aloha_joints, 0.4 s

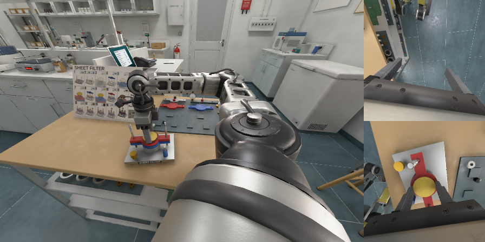R joints 79 77 -74 119 -90 95 9, 362 -333 886, 1 0 -100, 54 -84 0, 54. L joints 136 40 -99 82 123 -115 47, 406 224 1171, 0 0 -100, 0 100 0, 110. Torso joints 324. Base. Head -62 36. Camera 81 -77 1212, 38 -71 -59, -88 -47 0
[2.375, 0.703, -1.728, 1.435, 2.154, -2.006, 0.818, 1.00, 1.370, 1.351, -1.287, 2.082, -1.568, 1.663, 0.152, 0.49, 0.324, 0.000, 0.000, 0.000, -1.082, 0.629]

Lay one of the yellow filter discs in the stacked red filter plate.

[2.376, 0.702, -1.728, 1.434, 2.154, -2.007, 0.817, 1.00, 1.359, 1.352, -1.294, 2.083, -1.579, 1.648, 0.151, 0.40, 0.324, 0.000, 0.000, 0.000, -1.082, 0.629]
